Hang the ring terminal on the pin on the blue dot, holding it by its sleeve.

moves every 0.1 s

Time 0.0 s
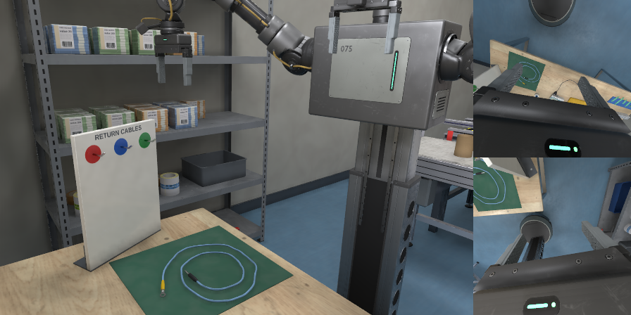C516 R452520498500600500428500569110e474442555 L559498437500600500572500431110e626412428

hold
B502500495
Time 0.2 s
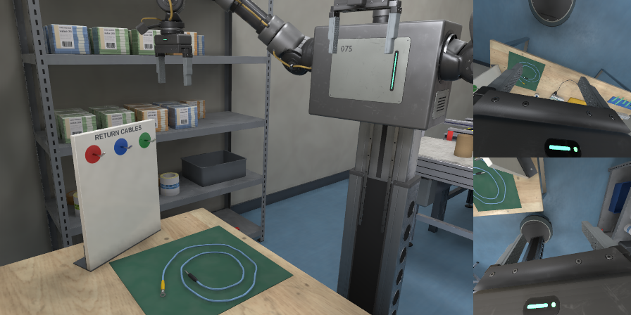C516 R452520498500600500428500569110e474442555 L559498437500600500572500431110e626412428

B508500483
B516500465
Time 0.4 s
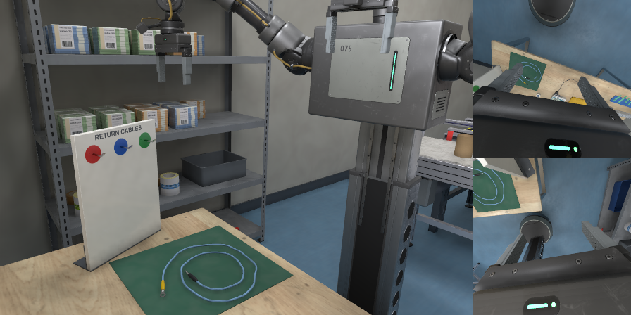C516 R451520500500600500429500570110e474442557 L558498437500600500571500429110e624412427

R497501501 B523499449
B528498437
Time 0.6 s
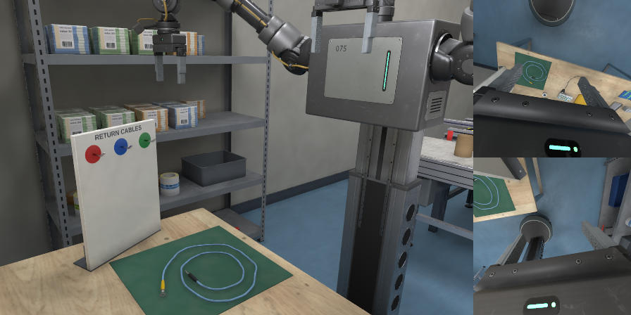C516 R446520510500600500436500577110e474442563 L546498437500600500564500423110e614412423

L495501501 B531498431
R499501502 B532498430
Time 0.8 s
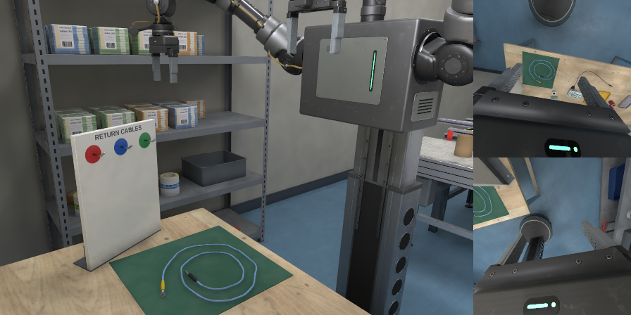C516 R440520522500600500444500583110e474442572 L532499440500600500556500417110e600413419

B531498432
B527498440
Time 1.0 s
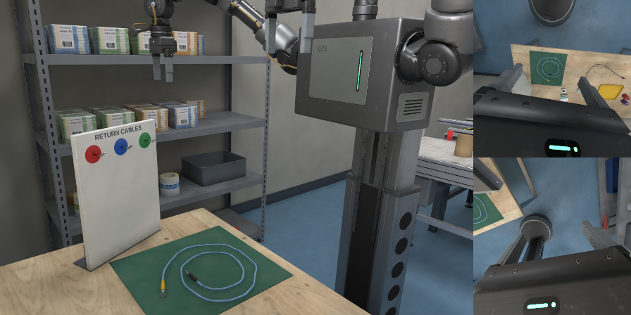C516 R437520535500600500452500588110e475442581 L520499444500600500548500412110e585413416

B522499453
B514499469
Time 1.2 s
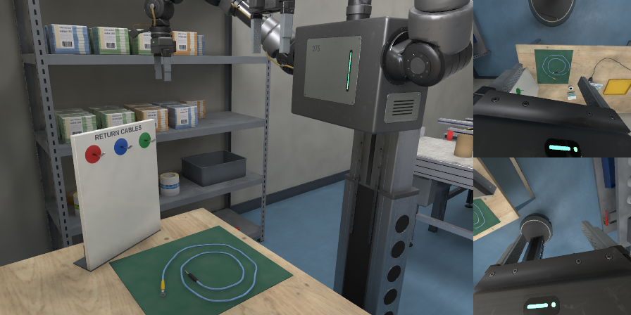C516 R435520543500600500458500591110e477442588 L512499446500600500542500409110e574413415

R501499498 L502499499 B506500487
L504499498
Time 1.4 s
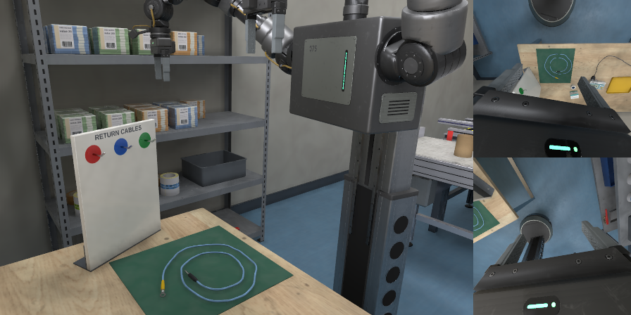C516 R434521544500600500459500591110e478442589 L510499447500600500541500409110e570413414

hold
hold
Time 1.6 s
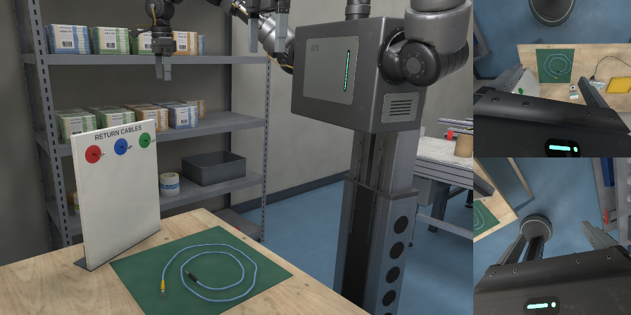C516 R435520544500600500459500591110e477442589 L512498447500600500541500409110e570413414

L500500500
hold
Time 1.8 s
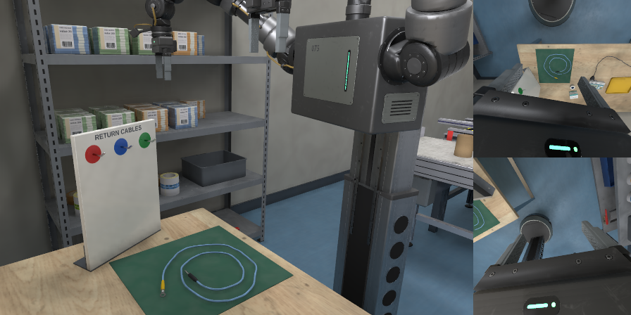C516 R435520543500600500459500591110e477442589 L512498446500600500541500409110e571413414

hold
hold
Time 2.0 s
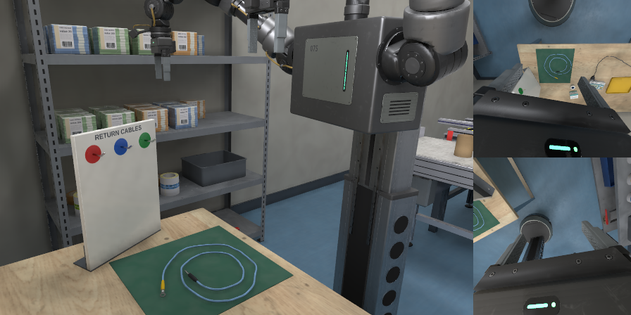C516 R434520544500600500459500591110e477442589 L511499447500600500541500409110e571412414

R502499499
hold
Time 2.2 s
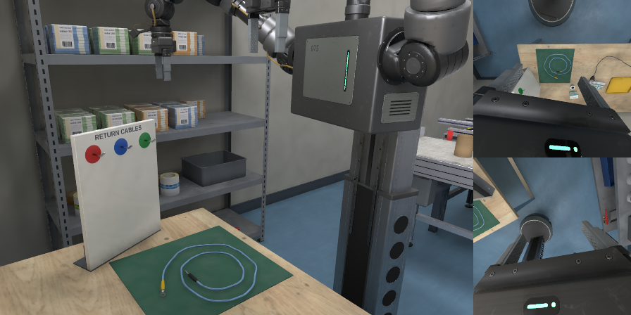C516 R435520544500600500459500591110e477442589 L512498447500600500541500409110e571412414

hold
L494508495500486500460e487508489
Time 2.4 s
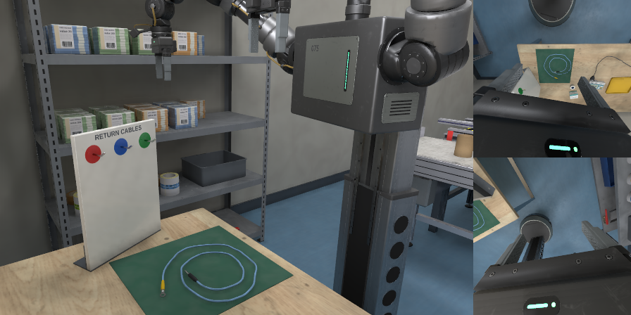C516 R435520543500600500459500591110e477442589 L512498447500600500541500409110e571412414

L488516489499471499460e477513485
L481526481499457499460e468519481
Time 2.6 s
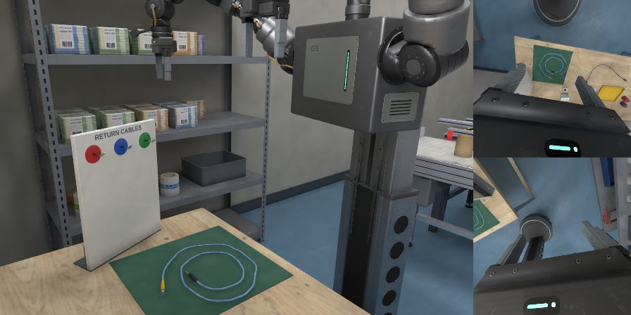C516 R435520544500600500459500591110e477442589 L510501445500600500556500417099e567415411

L477531477499450499460e464524479
L475536475498446500460e462528478
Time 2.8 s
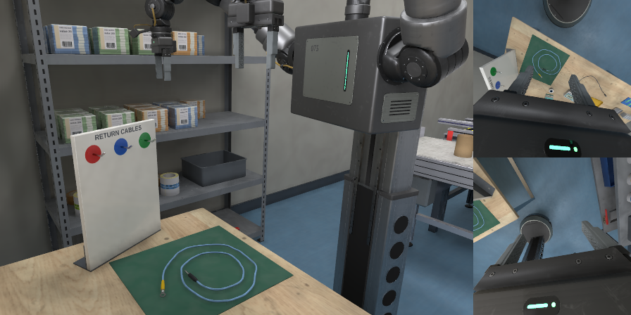C516 R435520544500600500459500591110e477442589 L504508440502600499585498447069e560419407

L474538474498445500460e464529481
L474540474498445500500
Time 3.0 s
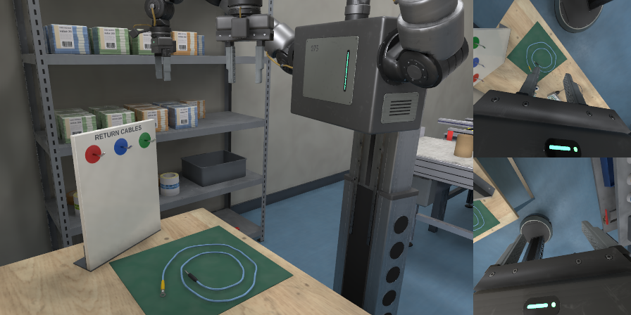C516 R435520543500600500459500591110e477442589 L499516434502600499598497481040e553425403

L473543473498444500500
L473545473497444501500
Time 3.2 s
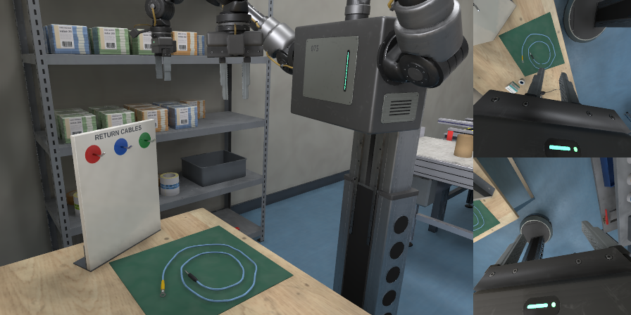C516 R435520544500600500459500591110e477442589 L494524429503600498598497518030e546431400

L472547472497445501500
L472547473497445502500
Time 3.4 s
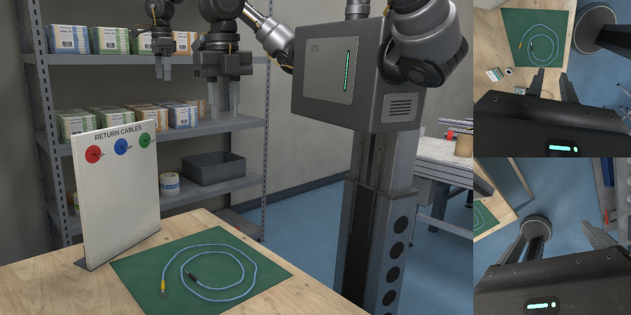C516 R435520544500600500459500591110e477442589 L490531426504600498590498544030e540438397

L473547473497446502500e473539488
L474548473497446502500e475541489
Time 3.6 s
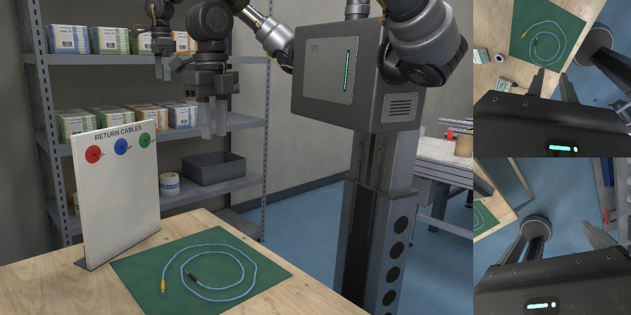C516 R435520543500600500459500591110e477442589 L484543419504600497561500579030e534446395

L474549474498446502500e476543490
L474550475498446502500
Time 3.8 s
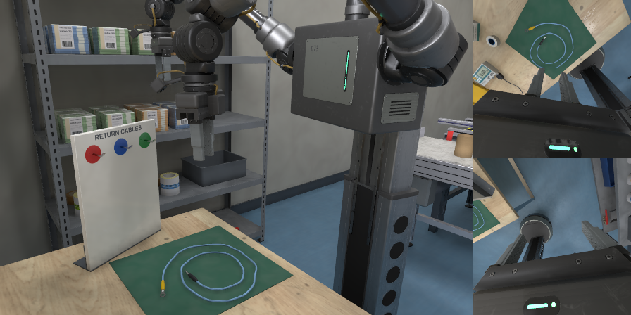C516 R435520544500600500459500591110e477442589 L479552414504600497530501595030e530454393

L474550475498445503500
L475551476498445503500
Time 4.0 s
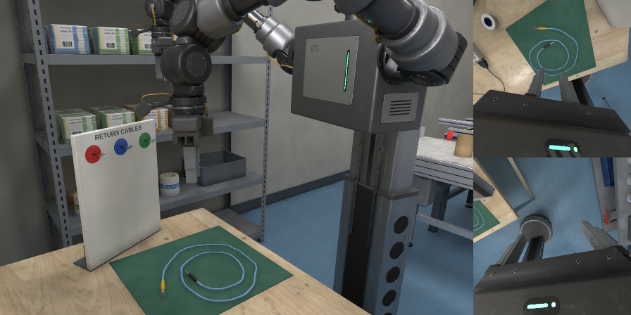C516 R435520544500600500459500591110e477442589 L475559411504600498502502600030e525464391

L476550478498445503500
L478550480498445503500
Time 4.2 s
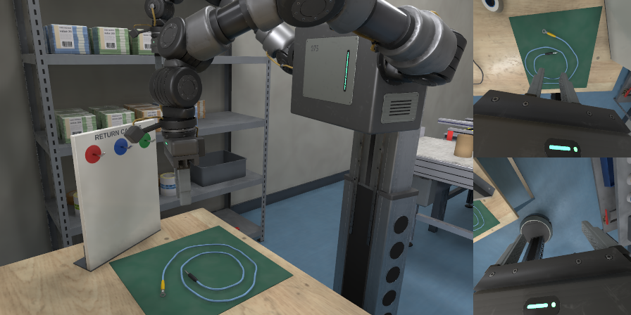C516 R435520543500600500459500591110e477442589 L469572405504600498458503591030e522473390

L479549481498444503500
L482546483499445503500
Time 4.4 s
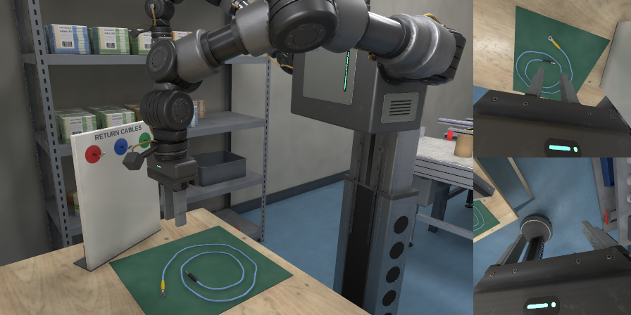C516 R435520544500600500459500591110e477442589 L466581402503600498428504569030e519483390

L484545486499445503500
L486543489500444503500
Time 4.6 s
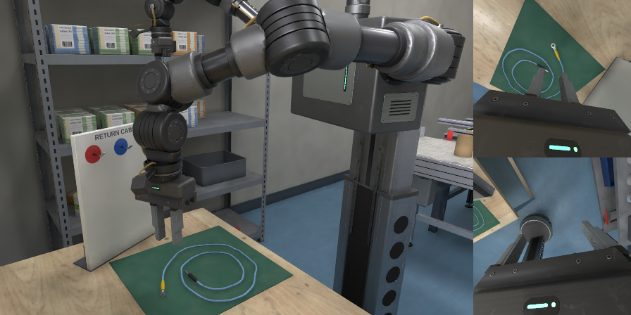C516 R435520544500600500459500591110e477442589 L463590399503600499408503538030e518493391

L489539491500446503500
L493530494500455502500
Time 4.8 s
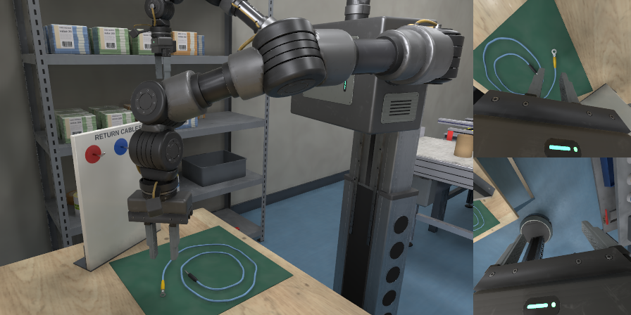C516 R435520543500600500459500591110e477442589 L461595398502600499401502511030e517501392

L496522497500467502500
L497511499500481502500
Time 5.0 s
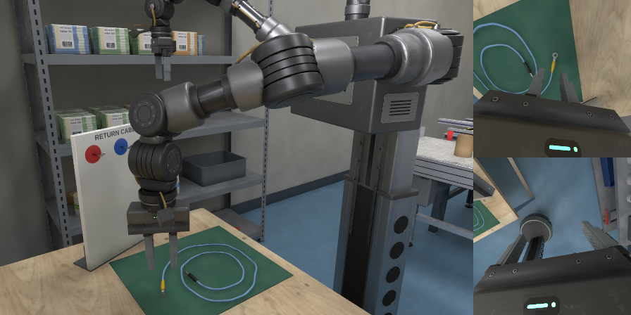C516 R435520543500600500459500591110e477442589 L461601397501600500401501483030e516506393

L499504500
hold
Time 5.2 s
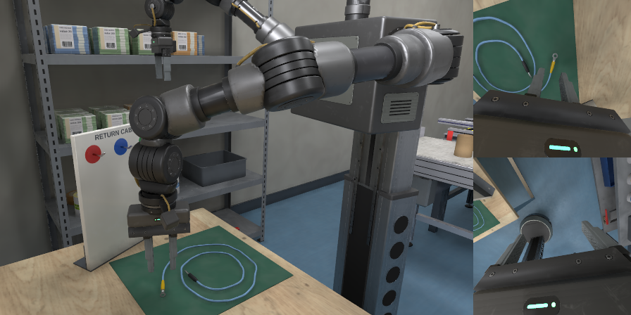C516 R435520544500600500459500591110e477442589 L460601397500600500402500480030e517508393

hold
hold
L500510500
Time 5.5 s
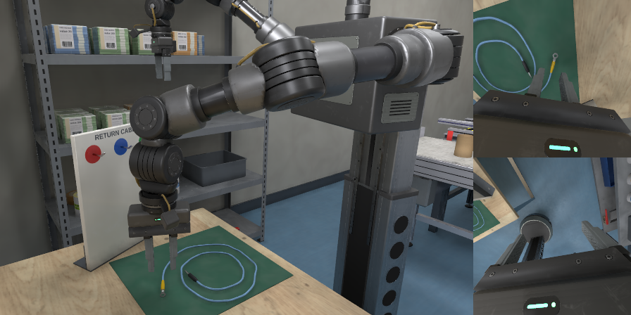C516 R435520544500600500459500591110e477442589 L460601397500600500402500480030e517508392

L499519499500501499500
L500526499
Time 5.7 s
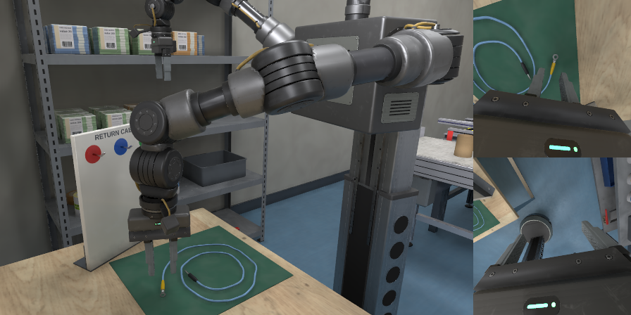C516 R435520544500600500459500591110e477442589 L461605397500600500402500481030e516510394

L499523500500501500500
L500517500
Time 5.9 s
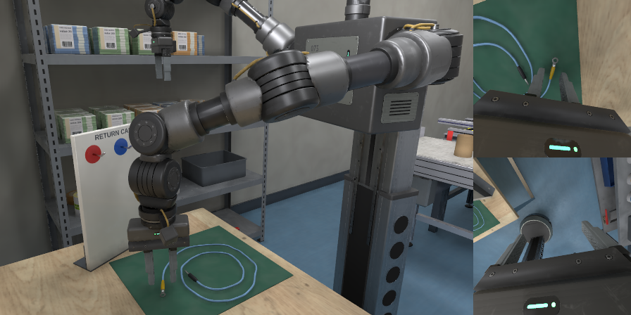C516 R435520544500600500459500591110e477442589 L460610396501600500402501481030e515514396

L500510500
hold
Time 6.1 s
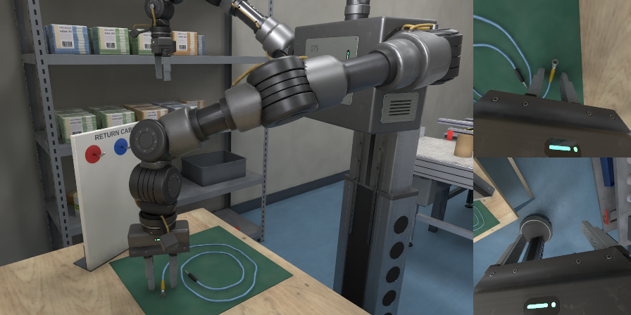C516 R435520544500600500459500591110e477442589 L460612396500600500402500481030e515515397

hold
hold
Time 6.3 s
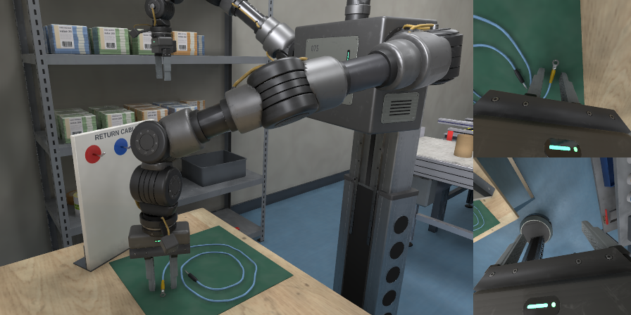C516 R435520544500600500459500591110e477442589 L460612397500600500402500481030e515516397

L500500500500500500470
hold
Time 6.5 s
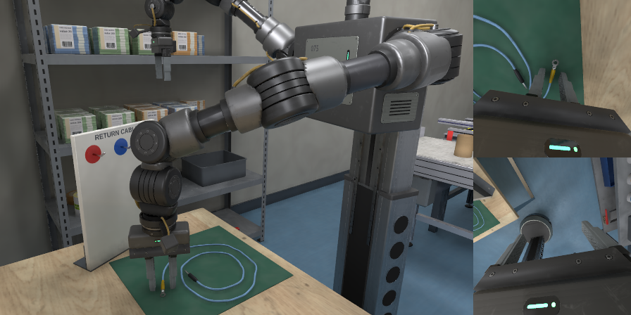C516 R435520544500600500459500591110e477442589 L460612397500600500402500481020e515516397

hold
hold
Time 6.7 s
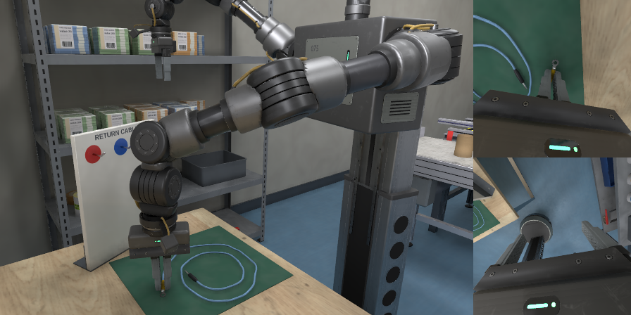C516 R435520544500600500459500591110e477442589 L460612397500600500402500481006e515516397

hold
hold
L500496500
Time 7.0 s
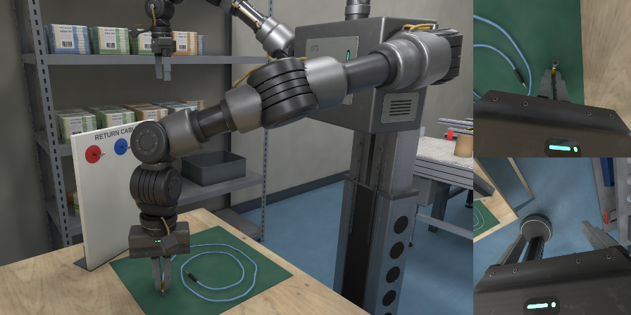C516 R435520544500600500459500591110e477442589 L460612397500600500402500481006e515516397

L500490500e500489496
L500482499
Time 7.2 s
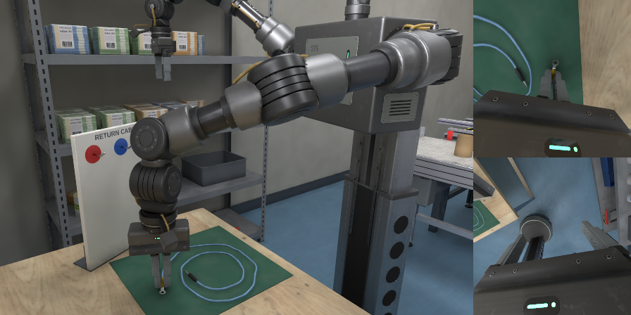C516 R435520543500600500459500591110e477442589 L460610396500600500402500481006e515514396

L500477500
L500478500
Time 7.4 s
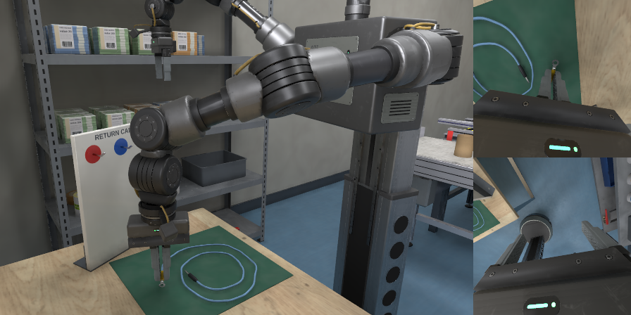C516 R435520544500600500459500591110e477442589 L460605396500600500402500481006e516511395

hold
hold
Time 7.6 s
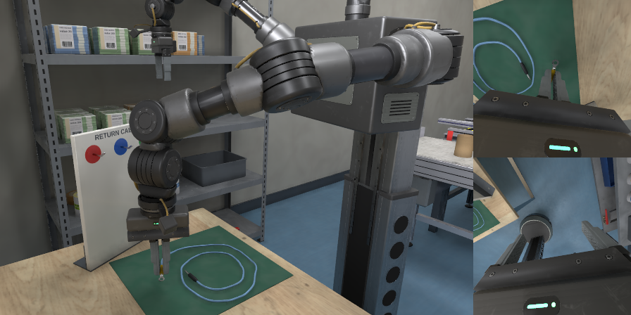C516 R435520544500600500459500591110e477442589 L460603396500600500402500481006e516508394

L501500500
hold
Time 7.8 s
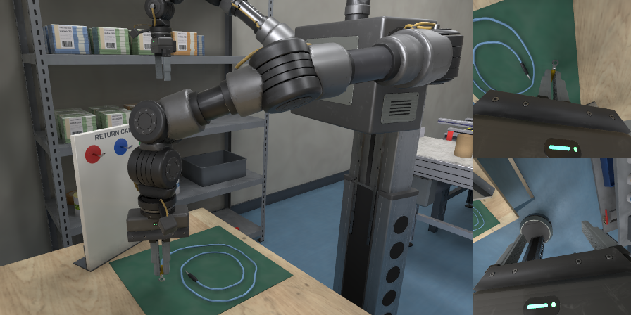C516 R435520544500600500459500591110e477442589 L460603396500600500402500481006e516508394

hold
L499492501500512502500
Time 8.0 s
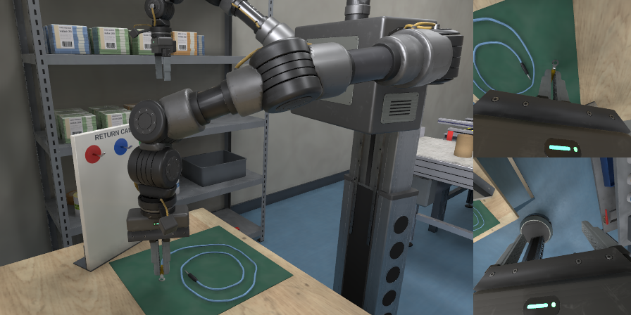C516 R435520544500600500459500591110e477442589 L460603396500600500402500481006e516508394

L497482503499525504500
L495472505499536508500
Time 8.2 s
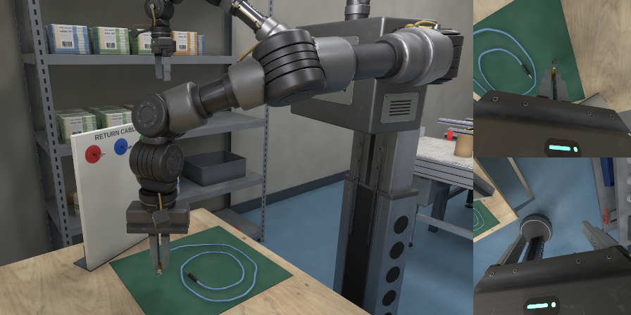C516 R435520544500600500459500591110e477442589 L460601397498600499400498496006e517505392

L495466509499541512500
L496463512500542515500
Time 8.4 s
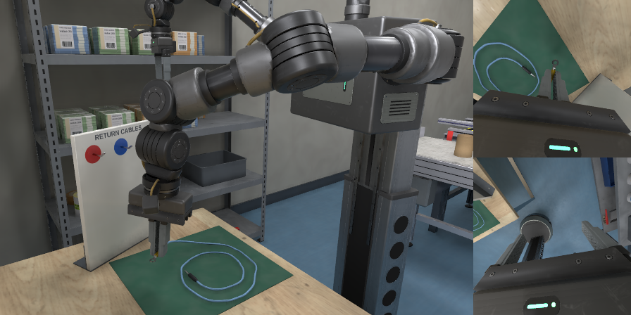C516 R435520544500600500459500591110e477442589 L458593399488599501405489530006e520499387

L496461515501541518500e527468466
L496461518502538520500e530473466
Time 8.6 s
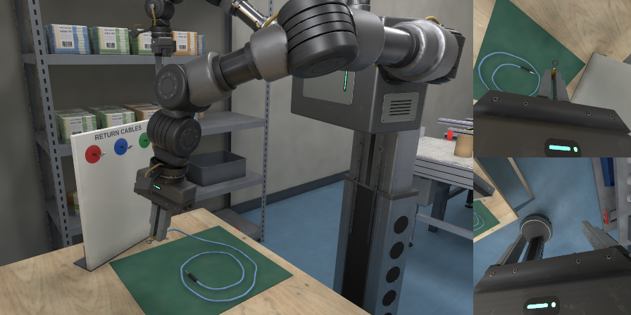C516 R435520544500600500459500591110e477442589 L457585402477597506419478554006e525493380

L496462520502536523500e532479467
L495464522501533525500
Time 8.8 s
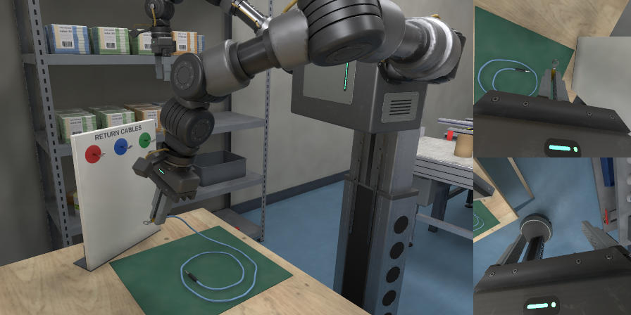C516 R435520544500600500459500591110e477442589 L457578406465593513438466571006e531488374

L494465523501531527500
L494466523500529528500
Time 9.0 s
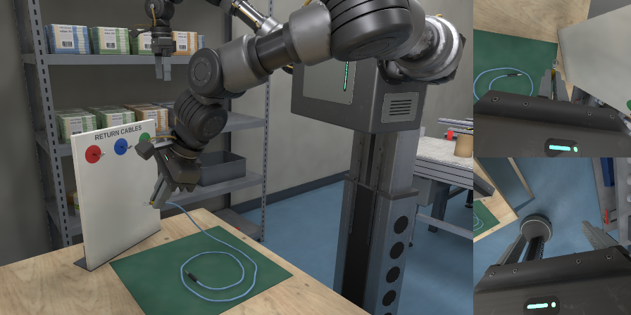C516 R435520544500600500459500591110e477442589 L456571411452585522460457581006e537487368

L494469523499527529500
L492471522497525531500
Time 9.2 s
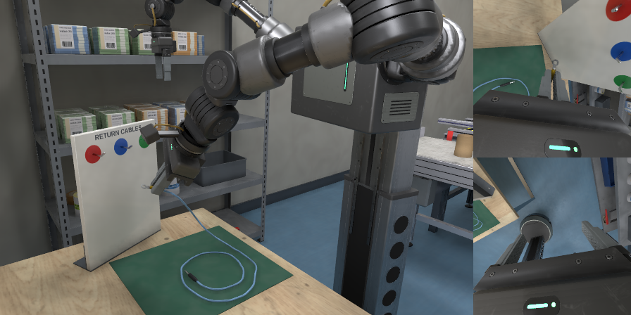C516 R435520544500600500459500591110e477442589 L455567414444578528478454586006e542488364

L491474521495523533500
L490476519492521534500e518520486
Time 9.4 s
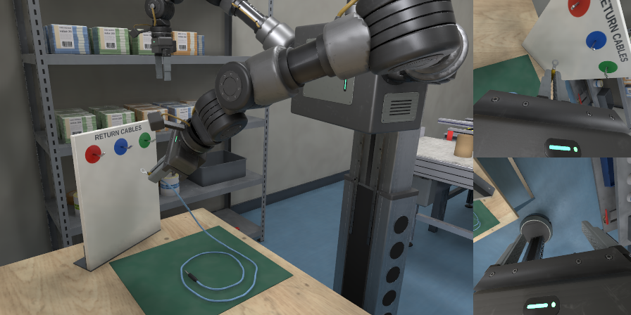C516 R435520544500600500459500591110e477442589 L453560419431563537508456589006e547491360

L490479518490520535500e513523490
L488482514487519535500e507525494
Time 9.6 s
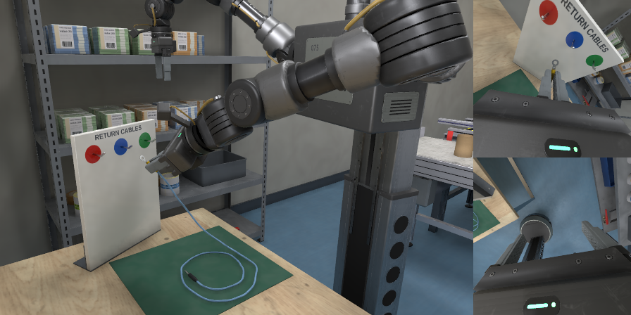C516 R435520544500600500459500591110e477441589 L451556422424549542529467590006e549494358

L488485512485518535500
L489489506485513529500
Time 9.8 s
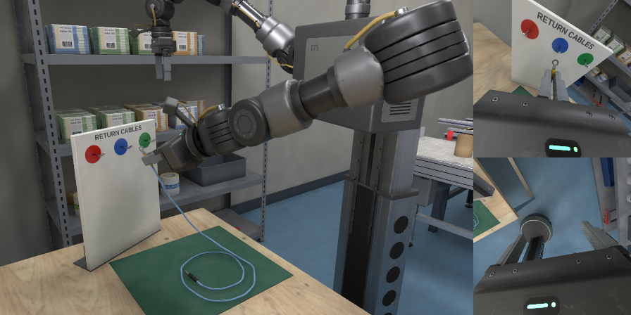C516 R435520544500600500459500591110e477441589 L448553425419536547545485588006e550499358

L492494503488509522500
L495497501493505513500
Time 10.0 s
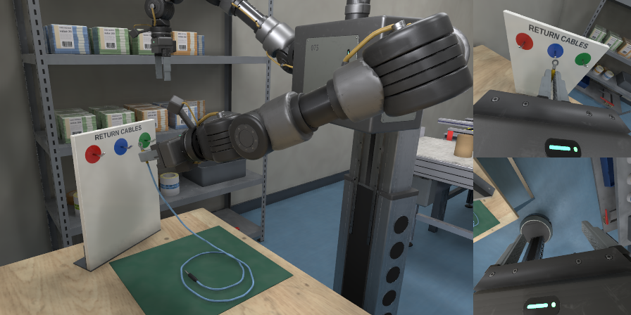C516 R435520543500600500459500591110e477441589 L447552425418530548549495587006e550503358

hold
hold
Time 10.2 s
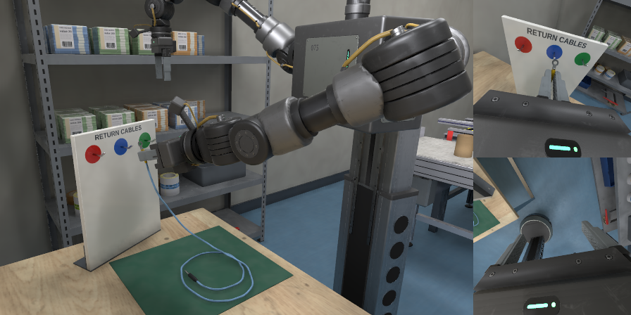C516 R435520544500600500459500591110e477441589 L447552425417527549551500586006e550504358

hold
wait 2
L493501504
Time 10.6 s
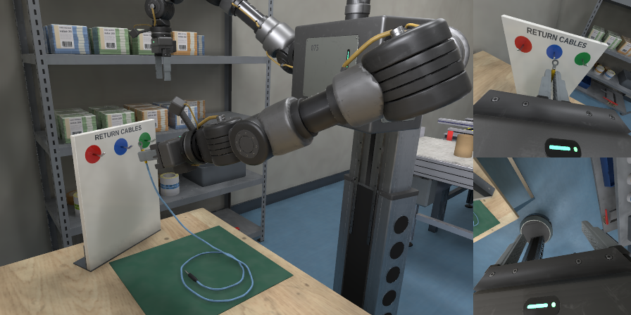C516 R435520544500600500459500591110e477441589 L447552425417527549551499586006e550505358

L487501507
L486503508
